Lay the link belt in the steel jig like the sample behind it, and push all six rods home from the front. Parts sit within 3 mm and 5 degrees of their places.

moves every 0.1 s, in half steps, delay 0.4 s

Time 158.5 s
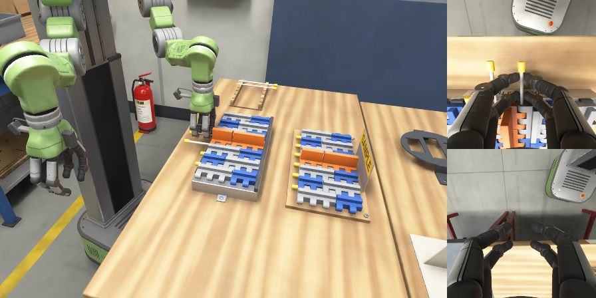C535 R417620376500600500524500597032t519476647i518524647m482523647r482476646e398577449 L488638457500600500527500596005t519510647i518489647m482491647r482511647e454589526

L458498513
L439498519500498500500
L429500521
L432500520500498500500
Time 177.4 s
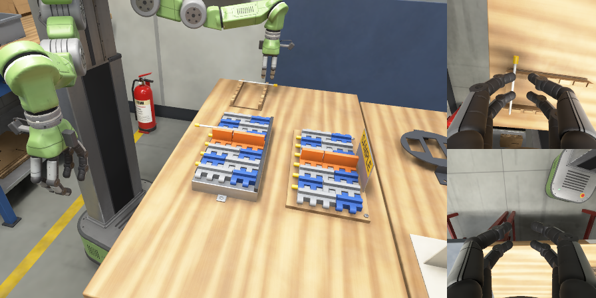C535 R417620377500600500524500597032t519476647i518524647m482523647r482476646e398577448 L551631564500600500482500402019t518518647i518482647m482482646r482517647e474570558

hold
hold
hold
hold
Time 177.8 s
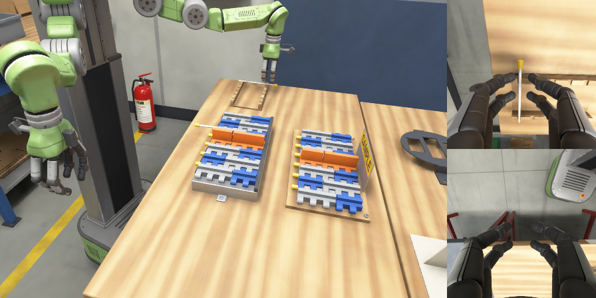C535 R417620377500600500524500597032t519476647i518524647m482523647r482476646e398577448 L552635566500600500475500403019t518518647i518482647m482482646r482517647e475572559

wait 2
L496514503
L495530506
L496534507
L498528504
L499516502
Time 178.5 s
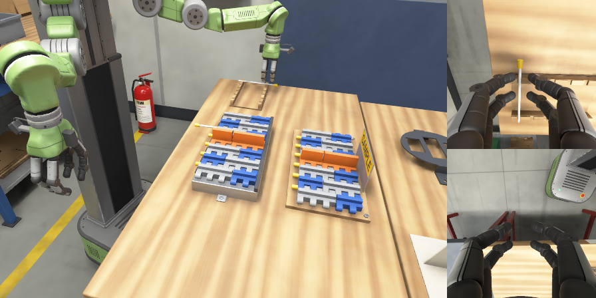C535 R417620377500600500524500597032t519476647i518524647m482523647r482476646e398577448 L552635565500600500475500403019t518518647i518482647m482482646r482517647e475572559

hold
hold
hold
hold
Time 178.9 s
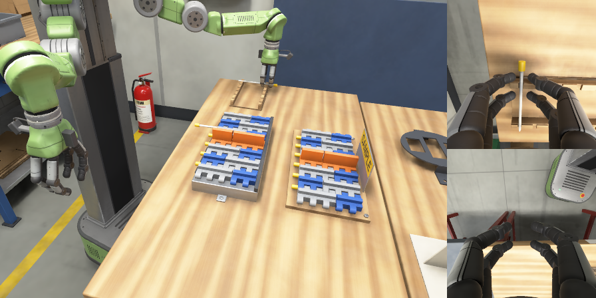C535 R417620377500600500524500597032t519476647i518524647m482523647r482476646e398577448 L552642566500600500475500403019t518518647i518482647m482482646r482517647e475574559

Lt500497500i500503500m500502501r500497500
Lt500495500i500506500m500504501r500495500
Lt500495500m500504500r500495500
Lt500495500i500506500m500506500r500495500
Lt500495500i500506500m500506500r500495500
Lt500495500i500506500m500505500r500495500
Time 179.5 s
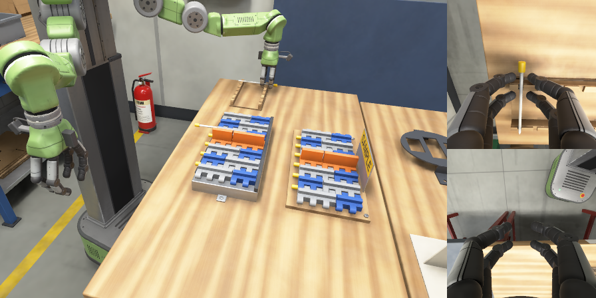C535 R417620377500600500524500597032t519476647i518524647m482523647r482476646e398577448 L552642566500600500475500403016t518516647i518484647m482483647r482516647e475575559

Lt500495500i500506500m500506500r500495500
Lt500498499i500503499m500502499r500498499
Lt500495498i500508496m500507497r500493497
Lt500494497i500510495m500509496r500492496
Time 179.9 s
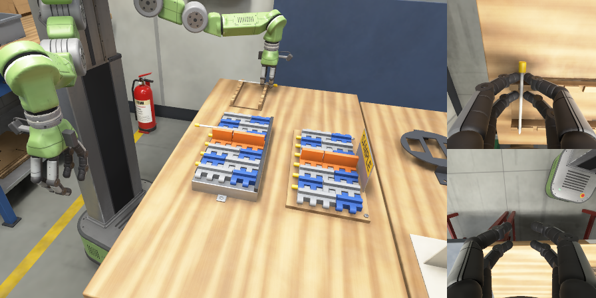C535 R417620377500600500524500597032t519476647i518524647m482523647r482476646e398577448 L552642566500600500475500403004t518510647i518490647m482489647r482510647e475575559

Lm500508496
hold
hold
L497472501m500507497
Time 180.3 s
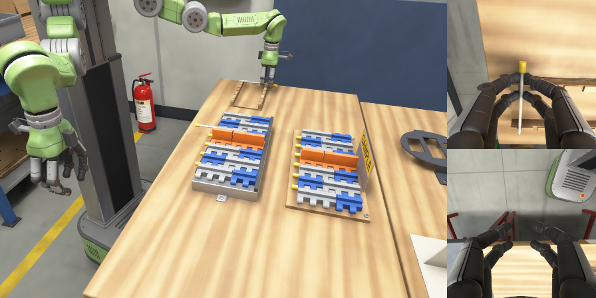C535 R417620377500600500524500597032t519476647i518524647m482523647r482476646e398577448 L552642566500600500475500403002t518509647i518492647m482491647r482509647e475575559

L496446498500498500500
L492430485500488500500
L485426468499476502500
L475440447499458502500
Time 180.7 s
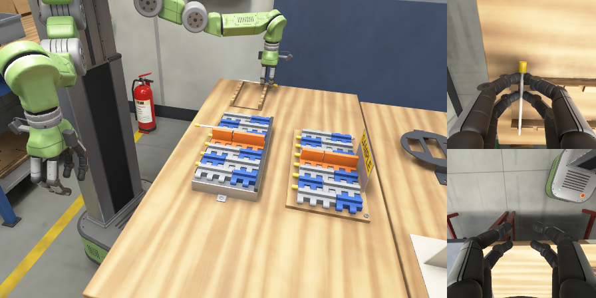C535 R417620377500600500524500597032t519476647i518524647m482523647r482476646e398577448 L552642566500600500475500403001t518509647i518492647m482491646r482509647e475575559

L467462428499442502500
L463480421499436502500
L463492421500434500500
L465498422500434500500
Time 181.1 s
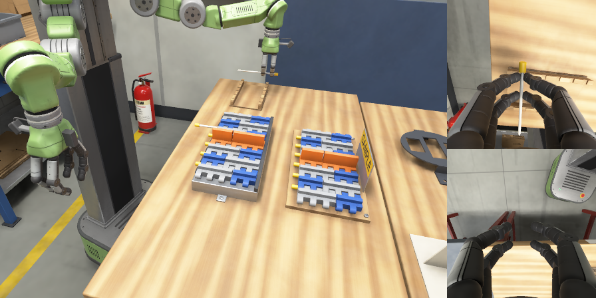C535 R417620377500600500524500597032t519476647i518524647m482523647r482476646e398577448 L550627561500600500489500401001t518509647i518492647m482491646r482508647e473570558

L465502422499436502500
L462502425499436502500
L458500428499434502500
L454498430497434501500
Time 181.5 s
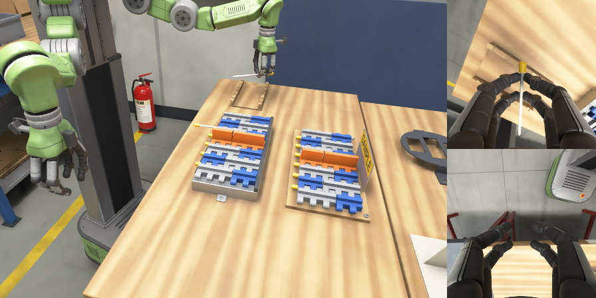C535 R417620377500600500524500597032t519476647i518524647m482523647r482476646e398577448 L542623544501600500537500407001t518509647i518492647m482491646r482508647e467572553

L452500436498436499500
L446500442500436500500
L443500445499434502500
L438500449499434502500
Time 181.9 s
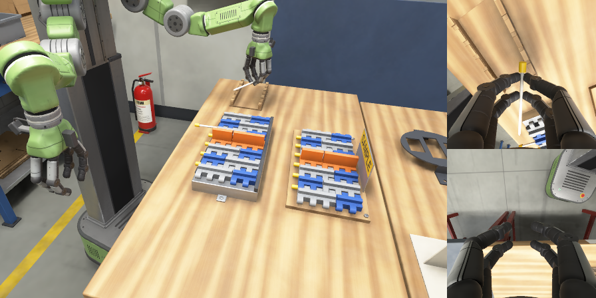C535 R417620377500600500524500597032t519476647i518524647m482523647r482476646e398577448 L534623527500600500577500436001t518509647i518492647m482491646r482508647e462576549

L433500455499436502500
L428498460498436499500
L423500462500434500500
L422500463499434502500
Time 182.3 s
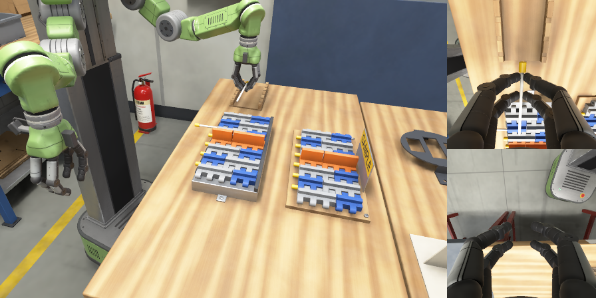C535 R417620376500600500524500597032t519476647i518524647m482523647r482476646e398577448 L522623514500600501598500480001t518509647i518492647m482491646r482508647e456580547

L421500465499436502500
L421500465499436502500
L423500466499436502500
L423500466499434502500
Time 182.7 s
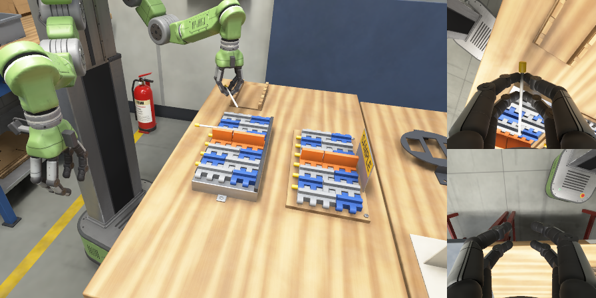C535 R417620376500600500524500597032t519476647i518524647m482523647r482476646e398577448 L506623504501600501596499529001t518509647i518492647m482491646r482508647e448584549

L421504465499434502500
L423516466497438501500
L430530470497442501500
L449542477499456502500t500493497m500506498
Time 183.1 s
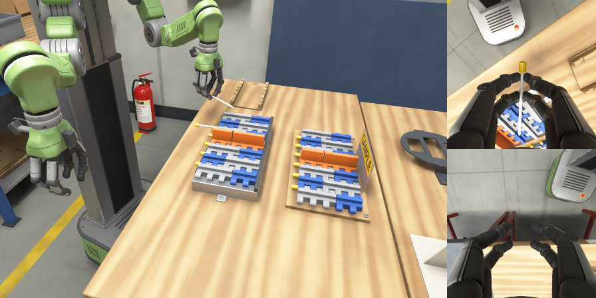C535 R417620376500600500524500597032t519476647i518524647m482523647r482476646e398577448 L488623496501600501570499571001t518509647i518492647m482491646r482508647e443588551

L467552486499472502500
L483550494499486502500
L494540499
L499522502
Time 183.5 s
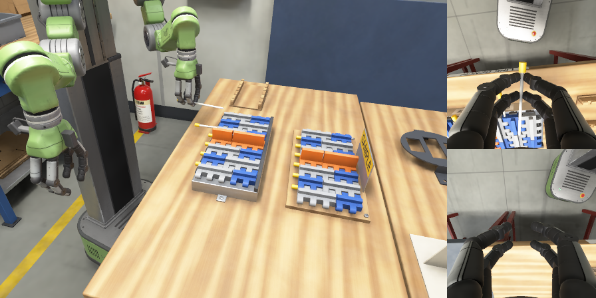C535 R417620376500600500524500597032t519476647i518524647m482523647r482476646e398577448 L473628489501600500532500595001t518509647i518492647m482491646r482508647e441592553

hold
hold
hold
L499500502
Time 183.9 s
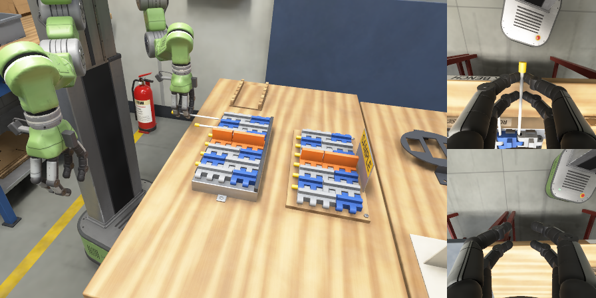C535 R417620376500600500524500597032t519476647i518524647m482523647r482476646e398577448 L469638487500600501523499597001t518509647i518492647m482491647r482508646e440599554

L501502503500498500500
L500504504500496500500
L500502504
L500500504498498499500
hold
